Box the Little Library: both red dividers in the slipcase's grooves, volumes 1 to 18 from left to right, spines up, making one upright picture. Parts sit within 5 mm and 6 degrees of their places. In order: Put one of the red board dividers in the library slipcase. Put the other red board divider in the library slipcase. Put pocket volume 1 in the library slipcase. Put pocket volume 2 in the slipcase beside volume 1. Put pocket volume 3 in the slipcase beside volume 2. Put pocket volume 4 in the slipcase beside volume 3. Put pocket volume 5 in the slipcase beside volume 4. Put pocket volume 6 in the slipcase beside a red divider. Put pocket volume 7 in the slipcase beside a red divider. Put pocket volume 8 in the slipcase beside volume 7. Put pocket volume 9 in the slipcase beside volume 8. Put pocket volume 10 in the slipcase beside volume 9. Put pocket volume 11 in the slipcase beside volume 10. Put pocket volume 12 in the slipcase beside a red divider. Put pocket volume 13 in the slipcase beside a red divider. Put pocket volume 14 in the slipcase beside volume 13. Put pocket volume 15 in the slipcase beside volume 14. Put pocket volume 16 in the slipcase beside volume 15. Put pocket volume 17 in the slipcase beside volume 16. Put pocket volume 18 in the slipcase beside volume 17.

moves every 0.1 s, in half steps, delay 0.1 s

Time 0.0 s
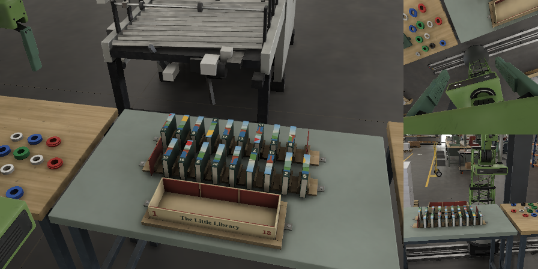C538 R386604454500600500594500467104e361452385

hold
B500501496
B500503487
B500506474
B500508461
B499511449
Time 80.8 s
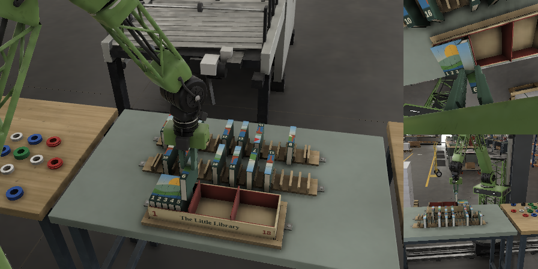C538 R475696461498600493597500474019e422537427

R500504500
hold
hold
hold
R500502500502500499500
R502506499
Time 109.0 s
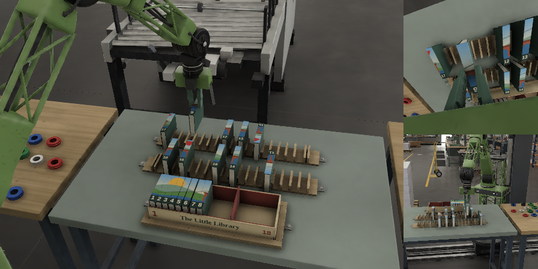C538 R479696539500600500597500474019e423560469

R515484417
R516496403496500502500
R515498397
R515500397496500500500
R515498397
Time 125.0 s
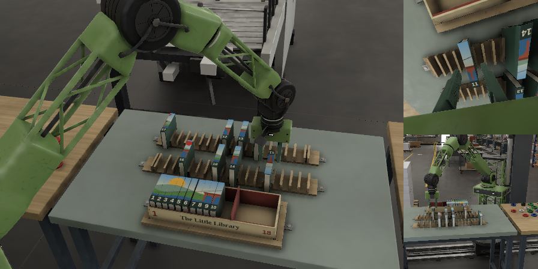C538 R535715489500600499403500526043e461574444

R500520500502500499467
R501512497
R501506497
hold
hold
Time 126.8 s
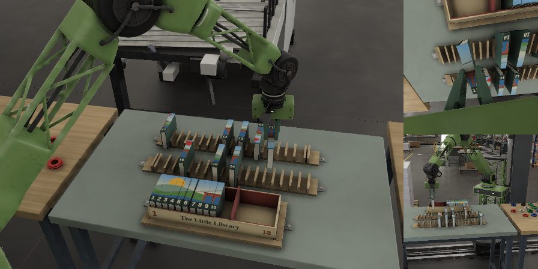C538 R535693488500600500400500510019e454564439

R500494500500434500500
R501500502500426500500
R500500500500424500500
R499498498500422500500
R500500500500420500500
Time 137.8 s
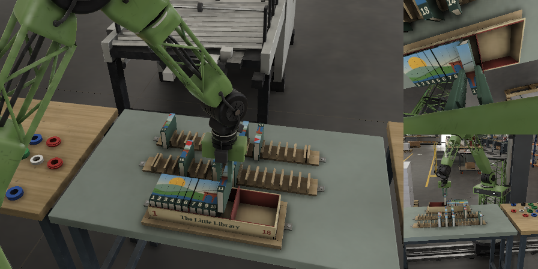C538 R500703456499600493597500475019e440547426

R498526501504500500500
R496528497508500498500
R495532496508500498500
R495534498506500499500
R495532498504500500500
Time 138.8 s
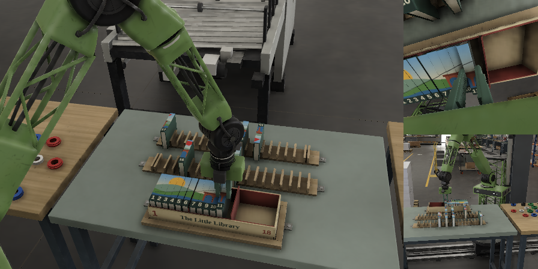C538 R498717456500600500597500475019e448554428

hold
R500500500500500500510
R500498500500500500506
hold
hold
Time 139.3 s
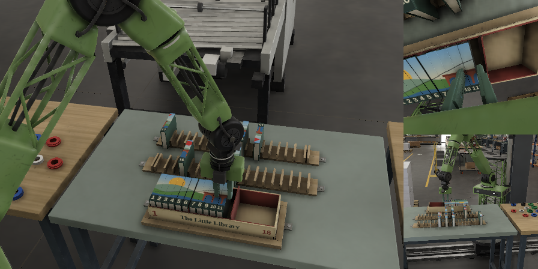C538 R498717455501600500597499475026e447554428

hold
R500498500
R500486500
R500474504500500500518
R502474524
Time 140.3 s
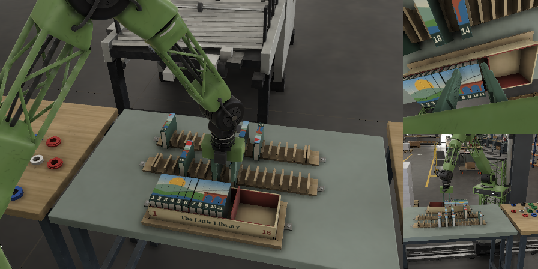C538 R500712471500600500597500475043e444554436

R507500607
R508502609
R510502608
R509502606
R507502607
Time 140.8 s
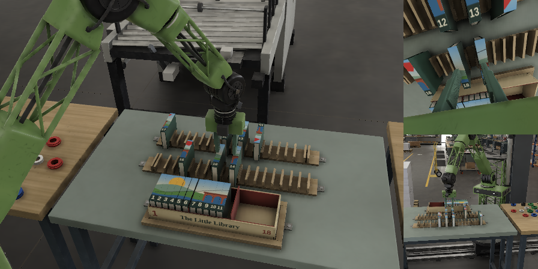C538 R503712502500600500597500475043e443563453

R507502605
R507502594
R506502579
R505500556
R502502533
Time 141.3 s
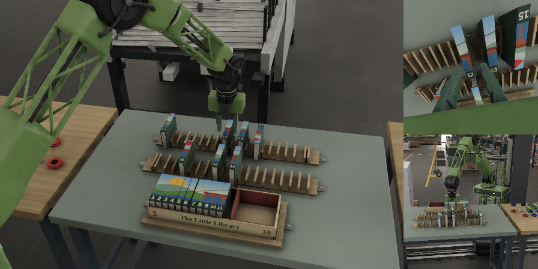C538 R505713528500600500597500475043e442573468

R503500514
hold
hold
hold
hold
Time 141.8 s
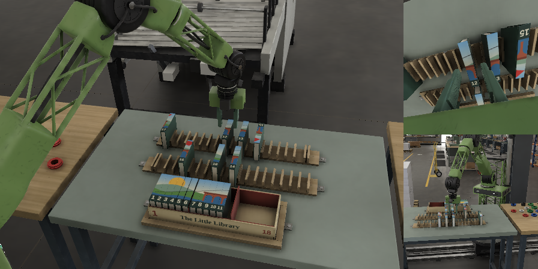C538 R505713533500600500597500475043e442575470

R500512500
R498522501500502500500
R498524501
R500520500500500500467
R500514500
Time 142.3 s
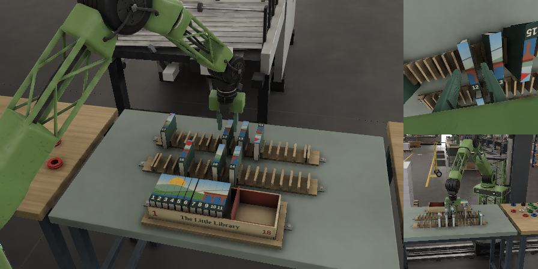C538 R505716533501600500597500474043e443577471

hold
hold
R500500500
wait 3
R500498500
R500484500
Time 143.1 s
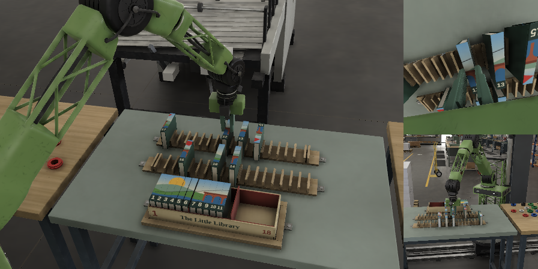C538 R505718533501600500597500474019e444578472

R500464500
R500436500
R499414498
R499404494
R500412484
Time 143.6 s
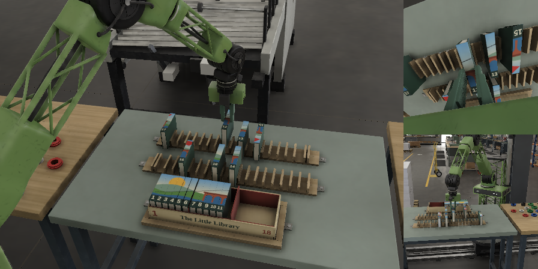C538 R505705533501600500597500474019e440571468

R501442456498500501500
R501470425
R499488405496500502500
R500494394
R501500391496500502500
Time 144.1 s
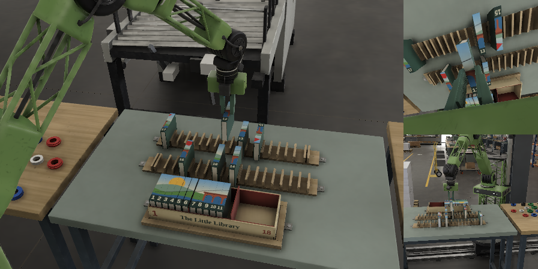C538 R505691518500600499597500474019e436559455

R500500389496500502500
R498500390496500500500
R500498389496500500500
R501498391
R501500391496500502500
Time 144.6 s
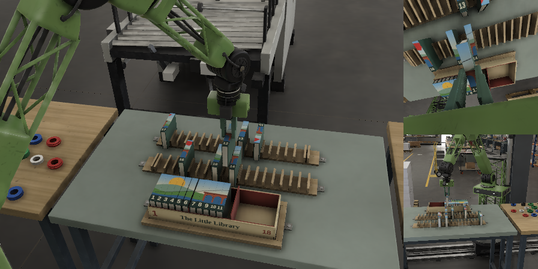C538 R504691490499600497597500474019e436550439

R499498392
R500500398496500500500
R500512416
R500522441
R500526466498500501500
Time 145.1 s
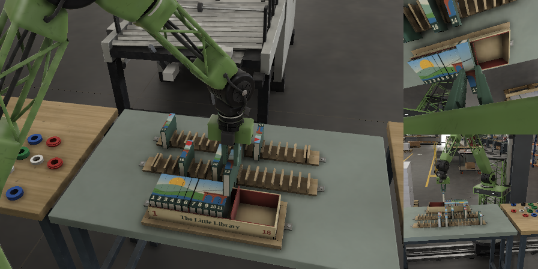C538 R504692459499600494597500474019e436544424

R500522487
R500514500
hold
hold
hold
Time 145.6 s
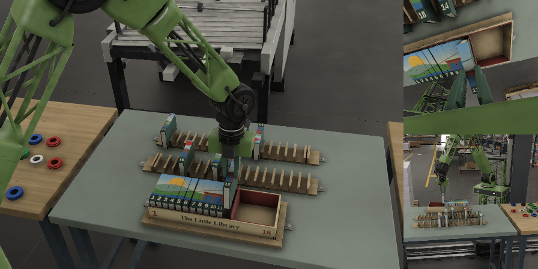C538 R504697454498600493597500474019e439546423

hold
R502504499
R501508497500498500500
R502508499
R500506500
R496504502
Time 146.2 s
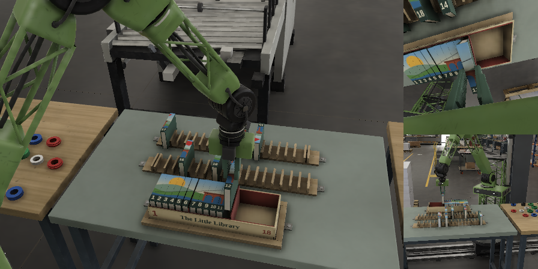C538 R504699454498600493597500475019e440546424

R494504501
R496506500
R498512501
R500518500
R500522500
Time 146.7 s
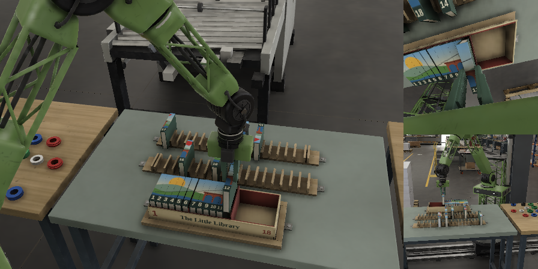C538 R503701454499600493597500475019e441547424

R501522502
R500522504
R501526502504500498500
R501528497508500498500
R500532496508500498500
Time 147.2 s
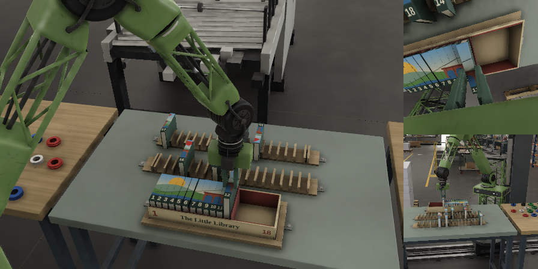C538 R503708455499600495597500475019e444550426

R500534496506500499500
R501532497504500500500
R501526497
R500518500502500499500
R500510500
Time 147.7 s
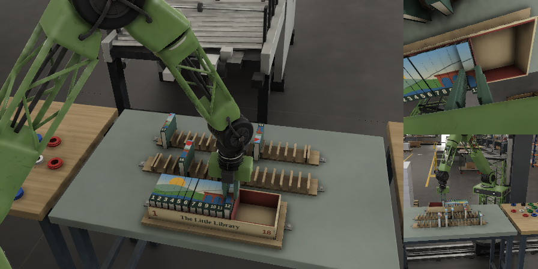C538 R504717454500600500597500475019e450554427

hold
hold
hold
R500498500500500500510
R500498500500500500506
hold
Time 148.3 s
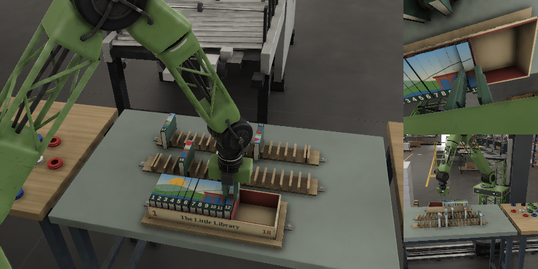C538 R504718454500600500597500475020e450555427

hold
hold
R500498500
R500486500
R500474504500500500518
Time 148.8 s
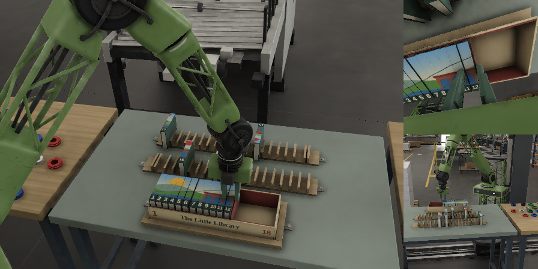C538 R504717454500600500597500475025e450555427

R503474523
R509482547
R515492574
R516500593
R519504603
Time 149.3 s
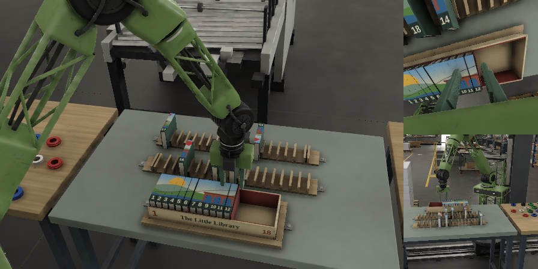C538 R506712464500600500597500475043e447554431

R520502605
R520502605
R519502608
R518502606
R520502605
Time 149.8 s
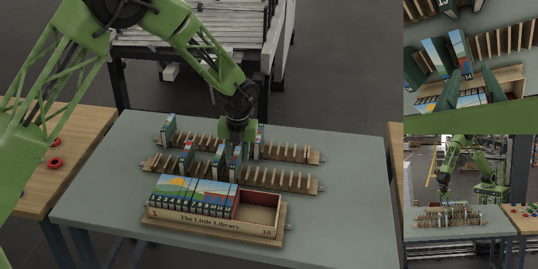C538 R511712493500600500597500475043e448564447

R520502605
R519502603
R516502593
R514502577
R510500553
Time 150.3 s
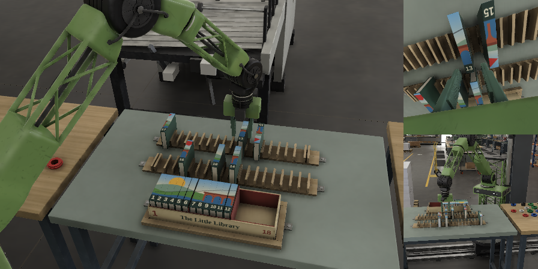C538 R516713519500600500597500475043e449576463

R506502533
R503500514
hold
hold
hold
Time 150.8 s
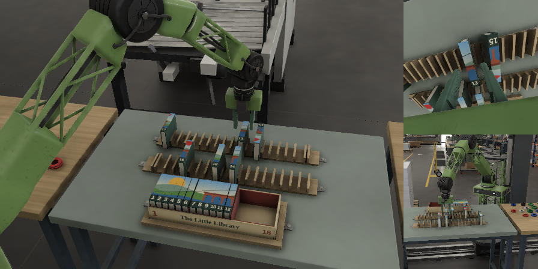C538 R518713530500600500597500475043e450580467

hold
R500510500500502500500
R500522500
R500526500
R500520500500500500467
R500512500
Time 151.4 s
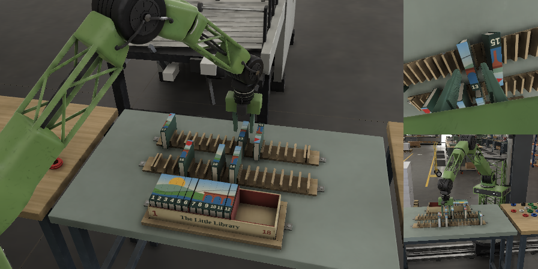C538 R518717530500600500597500474043e451582468

hold
R500500500
R500500500
hold
hold
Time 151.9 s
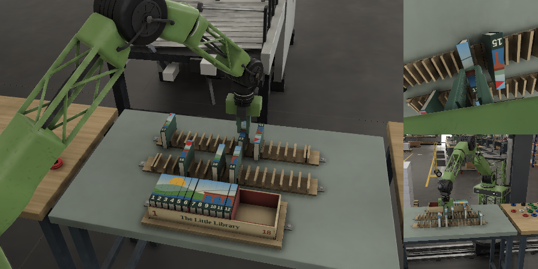C538 R518718530500600500597500474019e451583469

hold
R500498500
R500486500
R500466500
R500436500
R499412498
R499404494
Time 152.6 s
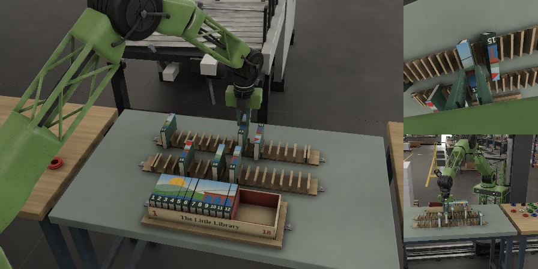C538 R518708530500600500597500474019e449579467

R499414485
R496442459498500501500
R494468429
R493486406498500501500
R490496396496500502500
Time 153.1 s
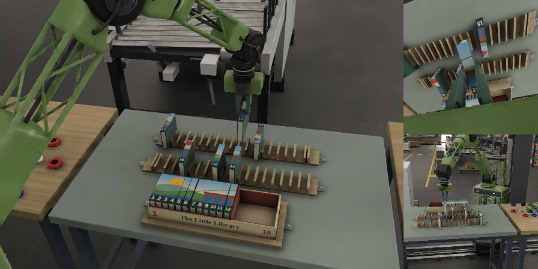C538 R517691518500600500597500474019e443566457

R490500392496500502500
R490498392496500500500
R489498390496500500500
R490498392496500502500
R490500392496500502500
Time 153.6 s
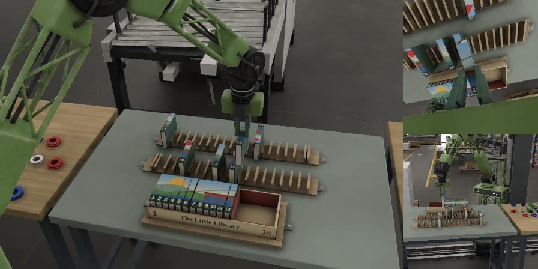C538 R514691488499600497597500474019e441555441

R490500392
R489498395496500500500
R491500398
R492512418496500502500
R495522439496500502500
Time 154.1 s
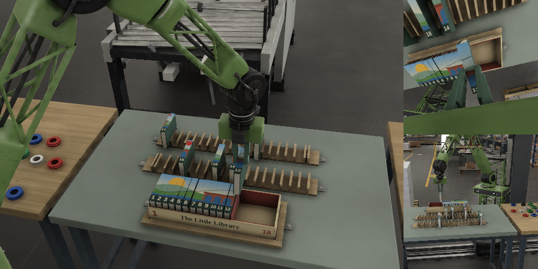C538 R511692459499600495597500474019e439547425

R497526470
R499522489
R499514498
hold
hold
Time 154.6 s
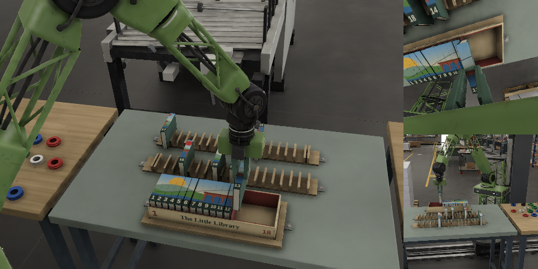C538 R510697453498600493597500474019e442548422

hold
R500500500
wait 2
R500508500499500498500
R500520500
R500528500501500497500
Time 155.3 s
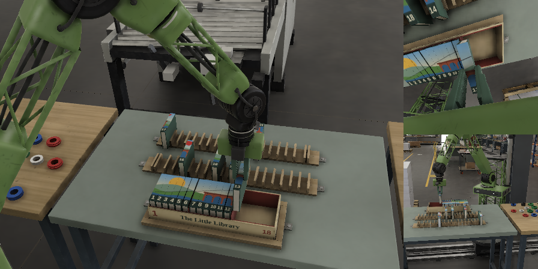C538 R510698452499600493597499474019e443548423

R500530500
R502528504
R501526506
R498524501502500499500
R498526496506500499500
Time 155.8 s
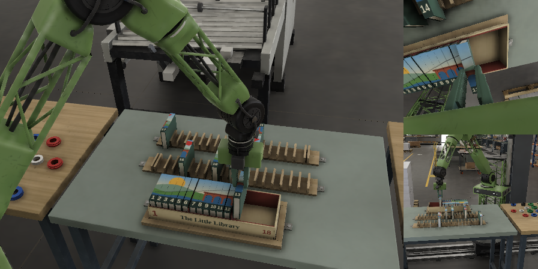C538 R510707453500600493597498474019e447552425

R495532496508500498500
R494536497508500498500
R495532498
R499528498502500499500
R500518500502500499500
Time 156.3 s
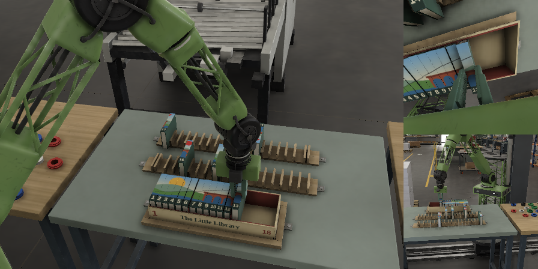C538 R509716452502600499597498474019e451555425

R500510500
hold
hold
hold
R500498500500500500510
R500498500500500500506
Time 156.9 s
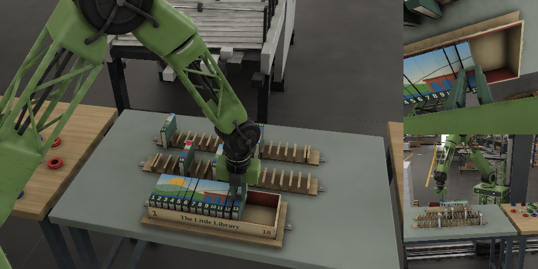C538 R509718452502600500597498474019e452556426

hold
hold
hold
R498498501
R498488501
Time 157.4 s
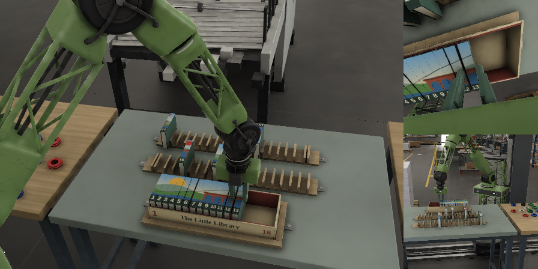C538 R509717452502600500597498474025e452556426

R499478503500500500518
R500474513
R501478531
R501490556
R500498577501500502500
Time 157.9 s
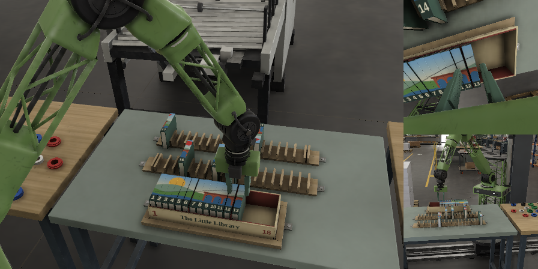C538 R509712456502600500597498474042e449554426

R500504589
R500502593
R498502594
R499504591501500502500
R500502577
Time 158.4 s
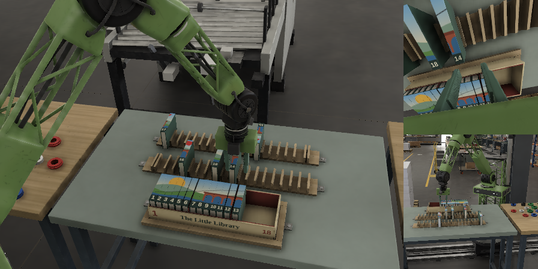C538 R509712477501600500597499474043e448559440

R500502564
R500500543
R500500525
R501500511
hold
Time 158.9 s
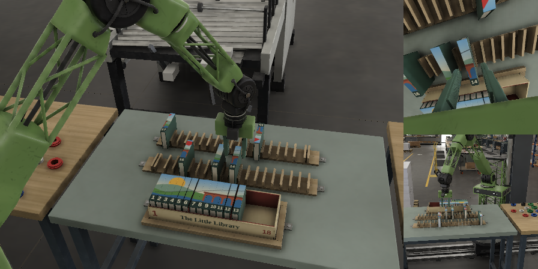C538 R509713495500600500597500474043e447564449

hold
hold
hold
R500512500
R498522501
R498524501
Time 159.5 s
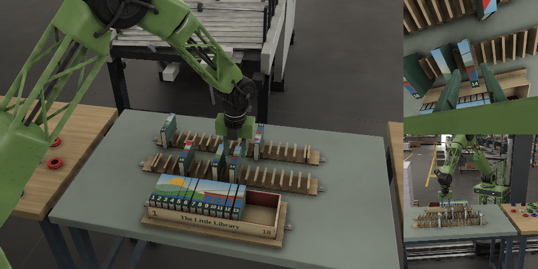C538 R509715496500600500597500474043e447564449

R500518500500500500467
R500512500
R501506502
hold
R500500500
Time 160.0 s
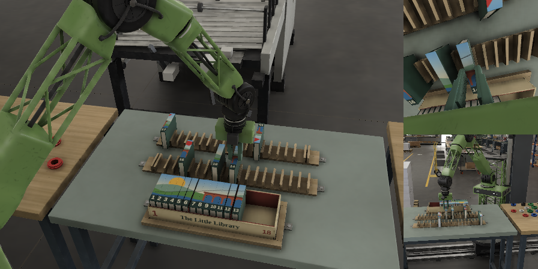C538 R509718496500600500597500474019e449567451

hold
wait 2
R500498500
R500488500
R500470500
R500444500
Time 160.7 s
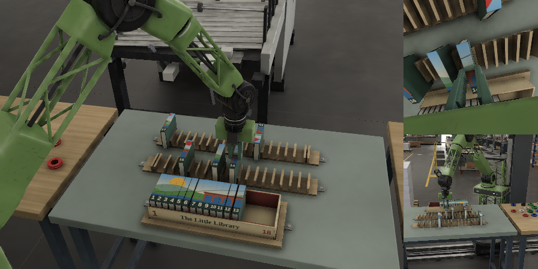C538 R509716496500600500597500474019e449566451

R500422500
R499412498
R501414493
R504434473498500501500
R507456449496500502500
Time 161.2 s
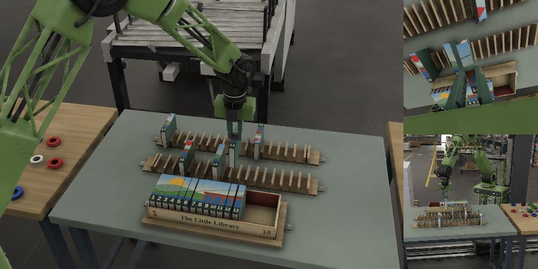C538 R509695494500600500597500474019e440556444

R512478425496500502500
R513494409496500502500
R512500400496500500500
R512500400496500500500
R512500403494500501500
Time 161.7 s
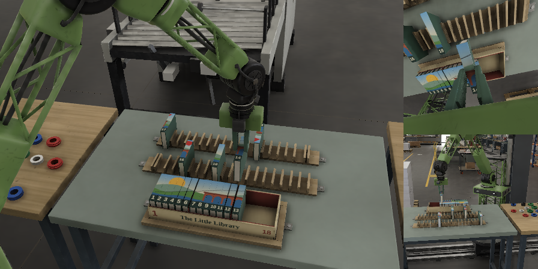C538 R512691471499600497597500474019e440549431

R513502409
R510512429496500500500
R506524452
R504528478
R502520490498500501500
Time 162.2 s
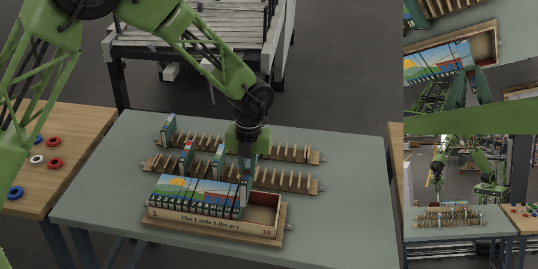C538 R514695452499600494597500474019e443548421

R501510497
R500504500
hold
hold
hold
R500508500502500499500
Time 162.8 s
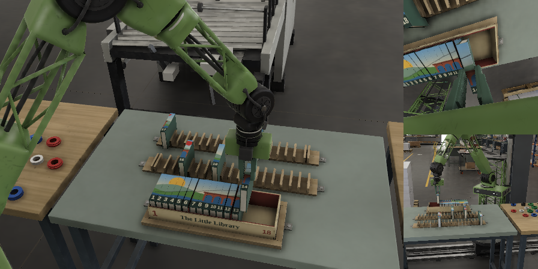C538 R515697451498600493597500474019e445549422

R502520499
R502528499
R501530502
R499528503
R500524504501500497500
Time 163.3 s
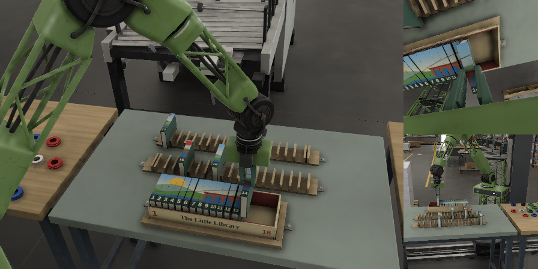C538 R515704451499600494597500474019e448552423

R501524502504500498500
R496528497506500499500
R495534496508500498500
R494534497508500498500
R495532498
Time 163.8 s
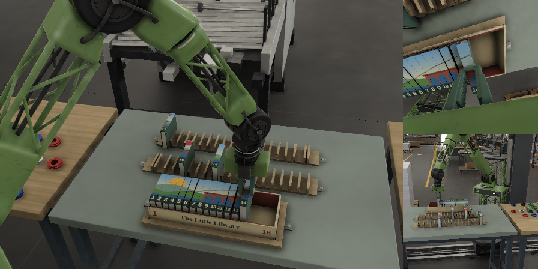C538 R514712451501600499597499474019e452555423

R496526500502500499500
R498518501
R500512500
hold
hold
